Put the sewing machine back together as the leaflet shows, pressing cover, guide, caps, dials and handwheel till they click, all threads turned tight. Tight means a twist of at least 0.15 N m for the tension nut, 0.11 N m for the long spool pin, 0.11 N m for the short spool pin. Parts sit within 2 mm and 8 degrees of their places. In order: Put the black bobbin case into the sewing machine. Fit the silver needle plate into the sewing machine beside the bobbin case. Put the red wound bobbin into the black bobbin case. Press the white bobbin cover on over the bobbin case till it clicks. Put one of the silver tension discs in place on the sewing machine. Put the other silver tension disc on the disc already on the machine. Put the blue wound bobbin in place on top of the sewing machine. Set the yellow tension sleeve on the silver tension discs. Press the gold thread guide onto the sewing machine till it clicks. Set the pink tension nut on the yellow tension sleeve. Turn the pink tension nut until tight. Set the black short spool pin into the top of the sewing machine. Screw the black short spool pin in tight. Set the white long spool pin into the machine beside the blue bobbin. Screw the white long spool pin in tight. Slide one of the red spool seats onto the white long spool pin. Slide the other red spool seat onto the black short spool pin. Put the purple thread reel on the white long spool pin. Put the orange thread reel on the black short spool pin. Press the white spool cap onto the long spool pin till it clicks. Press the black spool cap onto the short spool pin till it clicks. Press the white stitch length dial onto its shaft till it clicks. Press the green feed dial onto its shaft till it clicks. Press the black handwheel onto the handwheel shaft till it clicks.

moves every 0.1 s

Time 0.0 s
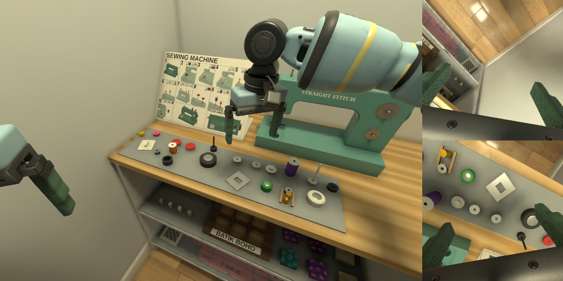C538 R525572344500600500404500473110e592527306 L436560282500600501404500472110e376520235 E485538

hold
R500498500 L500498500
R500493500e499506502 L500493500e500504504
R500486500e498506503 L500486500e500504506
R500480500501500500500e497502502 L500481500e501500507
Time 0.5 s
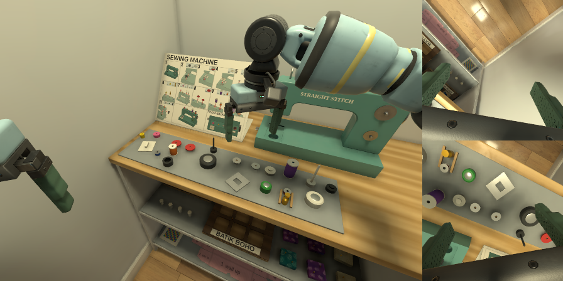C538 R525571344500600500404500473110e591531307 L436559283500600501404500472110e376524237 E485538

R500475500e496497501 L500476500501500500500e502494506
R500474500e496492501 L500474500e502490504
R500477500e496488500 L500477500e502487503
R500478500e497486499 L500478500e503485502
R500479500e497487499 L500480500e503486502
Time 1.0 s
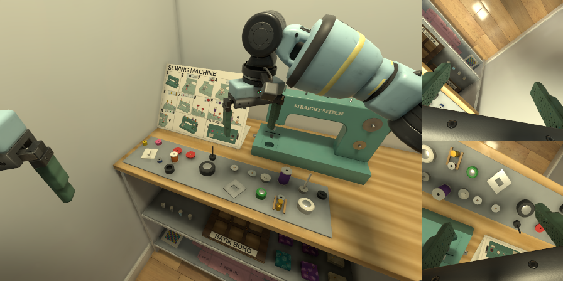C538 R524570347500600501404500473110e588538311 L435557286500600502404501472110e376530241 E485538

R500479500e497487499 L500480499500500501500e502486501
R500481500e497488498 L500482500e502486500
R500479500e497486498 L500479500e502485500
R500481500501500500500e498486498 L500480500e502485500
R500484500e498488498 L500484500e501487499
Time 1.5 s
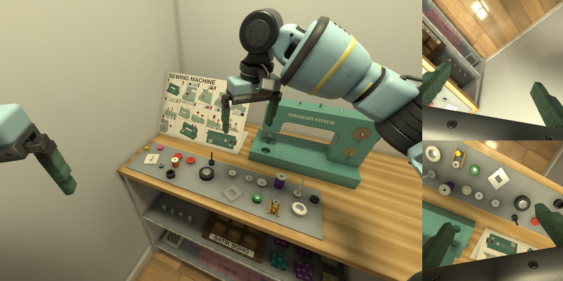C538 R523569350500600501404500473110e586541313 L434557289499600502404500472110e376532245 E485538

R500485500e497488497 L500485500e502488499
R500481500e496485497 L500481500e502485498
R500479500e496484496 L500479500e503483498
R500481499e495485496 L500481500e503485498
R500481500e494486495 L500481500e504486497
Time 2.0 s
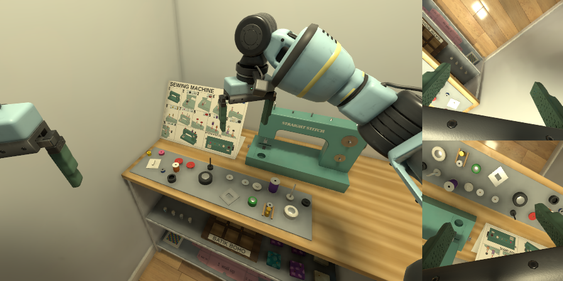C538 R522571356500600501404500473110e582546317 L433560294499600502404500472110e376537250 E485538

R500484501499500500500e493487494 L500484500e504486496
R499491501e494490493 L500490501e504489495
R499500500499500500500e494500496 L500499501499500500500e503500499
R500503500e496506499 L500502501e502505502
hold
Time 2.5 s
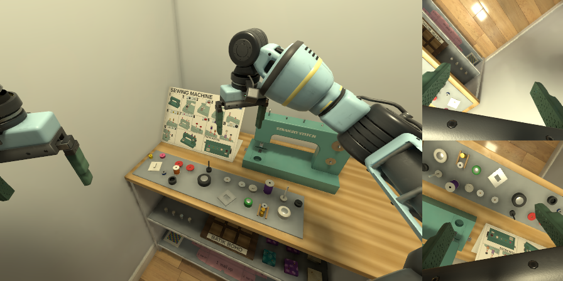C538 R520578361500600499404500473110e578552319 L431566300500600501404500472110e377542254 E485538

R500497501
hold
hold
R496501500500501501500 L500507503499500498500e499498498
R489504500501501503500e501496500 L501520509497499496500e497498496
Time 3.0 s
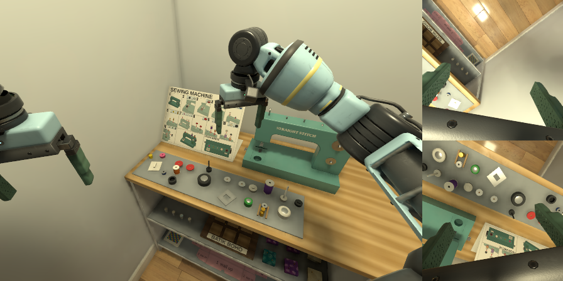C538 R519578361499600500403499474110e577553319 L431568301501600500404501472110e376542254 E485538

R483508500502502505500e502494500 L501532513496498495500e498505498
R480509499502502506500e501496500 L501540514496498494500e499516501
R476511498502502507500e498501500 L501548514495497494500e500525502
R473512497502503508500e496507501 L501556513495497493500e501530502
R471512496502503508500 L502563511495497492500e501533499
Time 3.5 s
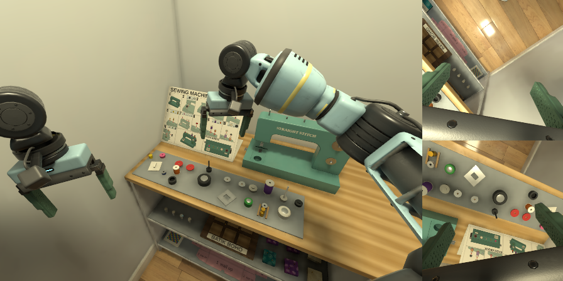C538 R507584360487599504403488478110e577552319 L432593308513599491406510467110e376551254 E485538

R470513495501503509500 L502570507495497492500e501536497
R467512493501503510500 L502575502495497492500e501537494
R466515491500504510500 L502582496495497492500e502540491
R465513489500504510500 L502585490496496492500e502541487
R465513487499504509500e487520499 L502588484497496493500e503541484
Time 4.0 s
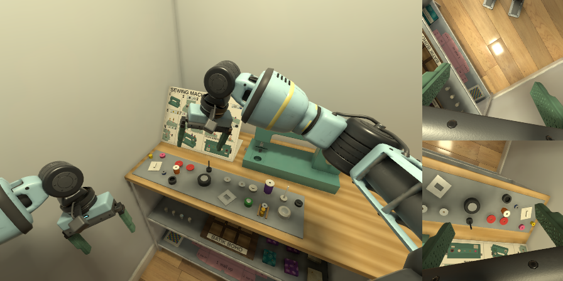C538 R489591355470595506405471485110e572559319 L433636306529594483411520460110e378572250 E485538

R465514484498503509500 L502590476498496493500e503541480
R465513484498503509500 L502589470499496494500e504539477
R466513482498503509500 L502588462500495495500e505538474
R467513479497503508500 L502586456500495495500e506537471
R468513477497503507500 L500581451501494496500e506534469
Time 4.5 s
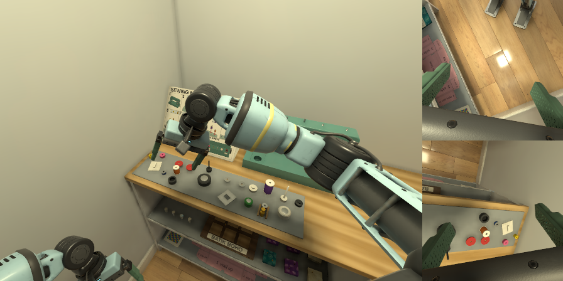C538 R471599345456590503410457492110e565569318 L434684287540590484417528453110e381593238 E485538

R469513476497503506500 L500576447502494498500e507531468
R471513476496502505500 L499571445503494500500e507527467
R472513475496502504500 L498565445504493500500e508524467
R474514474497502502500 L495558445505493502500
R476513473497501501500 L493552446505492503500
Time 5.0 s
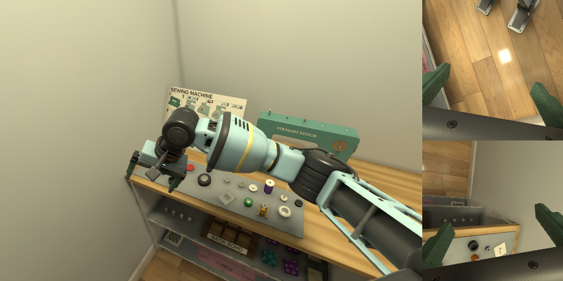C538 R456606331451587500413451498110e557576316 L434719258541591494423531445110e385608221 E485538

R478514473497501500500 L491546449505492505500
R480514474498501499460 L489541453505491506500
R483514475499500498460 L487534458505491507500
R485513476500500497460 L485530461505490507500
R487513476501500496460 L482526467505489508500
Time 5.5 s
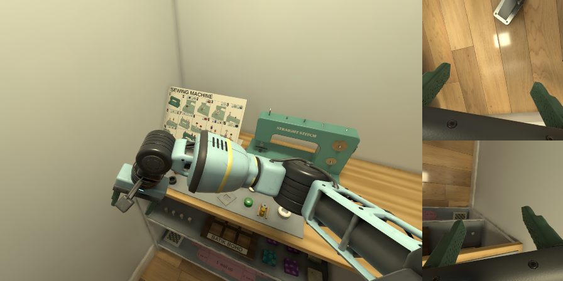C538 R446613317453588498411453500070e548581313 L427739234530595509430528434110e391615206 E485538

R488513477501500495471 L480523471504488509500
R490513480502500494500 L479520475504487509500
R493512482504500493500 L479517478504486509500
R495511483505500492500 L478515480503484508500
R496510485505500492500 L477513481502483508500
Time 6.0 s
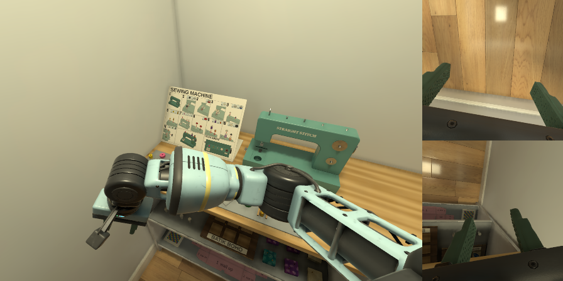C538 R442620307465594504406465498048e538581310 L416749221512597520446523419110e401621189 E485538

R497509488506500492500 L479512483501483508500
R499508491507500492500 L481512483500482507500
R500506493508501491500e483490497 L485511483499480506500
R501504494508501491500 L489510482498480505500
R502502495509501492500 L494510481497480504500
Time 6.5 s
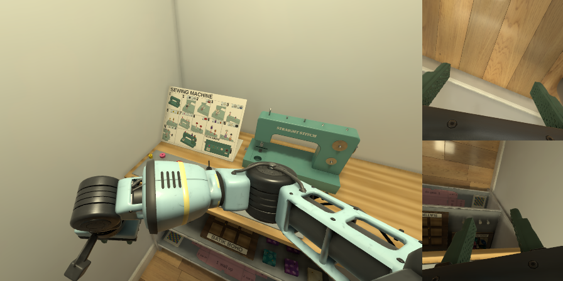C538 R442623303480596517402480495048e529577308 L408754211495598518475517405110e416625180 E485538

R503501497509501492500 L498510482496479503500
R503500498509501492500 L504509482496479502500
R503498500509502493500 L508509482496480502500
R503497500508502493500 L511508483495482501500
R503497500508501494500 L515507485495483500500
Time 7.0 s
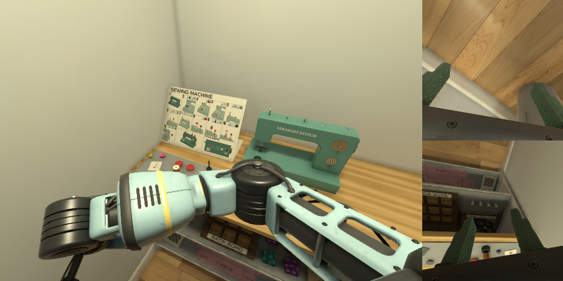C538 R443622302493594533400494495048e522574305 L412759201488599506511508401110e430629182 E485538

R502497500507501495500 L516506487496485500500
R502496500506501496500 L517506489496487499500
R502497501504501497500 L512504493497491499500
hold
hold
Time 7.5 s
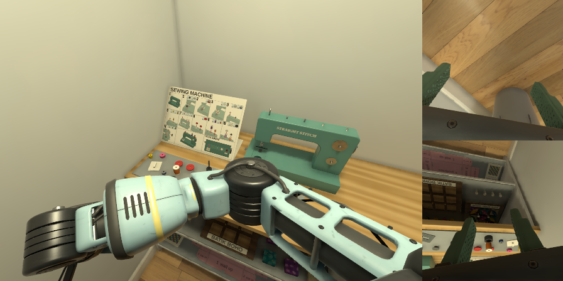C538 R444621302499591541400500497048e518572304 L419761196489599499527503404110e436631185 E485538

L499500501500500500500
hold
L500500500 B501500499
B507503494
R500500500 B517507484
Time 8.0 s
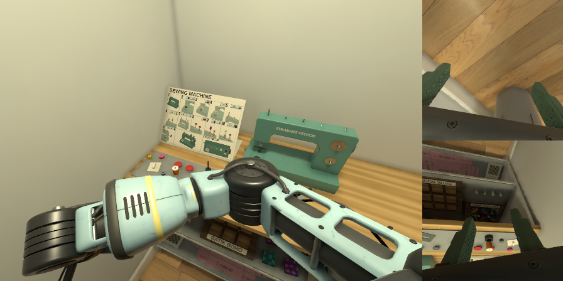C538 R444621302498591541400500496048e518572304 L418761197488599500528503404110e436631185 E485538

B529511472
B540515462
B549518454
B555520448
B559521444
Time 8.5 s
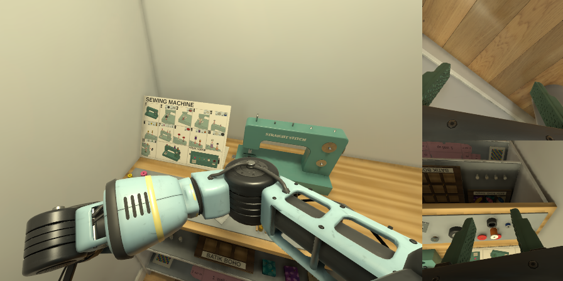C538 R444621302498591541400500497048e519572301 L418761197489599500527503404110e439631181 E485538

B561522442
B561522443
B558521445
B552518450
B545516457
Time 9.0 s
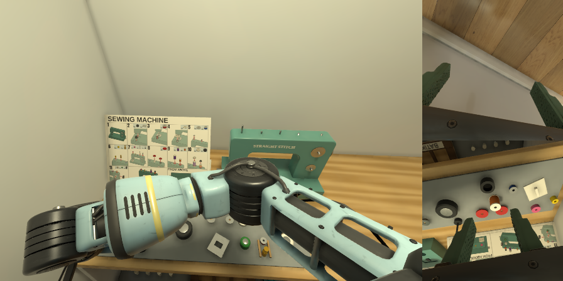C538 R444621302499592540400500497048e519571301 L419761196489599499527502404110e439631181 E485538

B535513466
B524510476
B513505487
hold
hold
